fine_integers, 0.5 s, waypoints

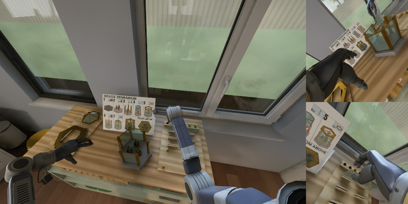R 624 -167 203, 11 -3 -99, 96 -25 11, 25, tips 15 27 124, 24 66 125, 7 66 126, -10 40 66, -21 39 59. L 446 354 174, 26 -22 -94, -72 60 -34, 96, tips 15 12 123, 21 -106 124, 4 -106 125, -13 -107 122, -28 -104 102. Base. Camera 118 -6 802, 75 -7 -65, -9 -100 0
62393,-16659,20253,24118,18682,1012,2472,1507,2674,12392,2415,6650,12542,686,6643,12562,-990,3996,6593,-2101,3946,5937,44624,35429,17395,-12510,26804,-4672,9600,1508,1200,12309,2108,-10567,12423,401,-10621,12529,-1252,-10690,12154,-2812,-10438,10221,0,0,0

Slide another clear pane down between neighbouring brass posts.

63388,-21648,17044,24101,18651,1024,2475,1509,2659,12369,2426,6712,12525,683,6650,12559,-997,3987,6595,-2131,3947,5872,44621,35417,17400,-12500,26793,-4669,9600,1508,1200,12309,2108,-10566,12423,401,-10620,12530,-1252,-10690,12154,-2812,-10437,10222,5,-2,-1
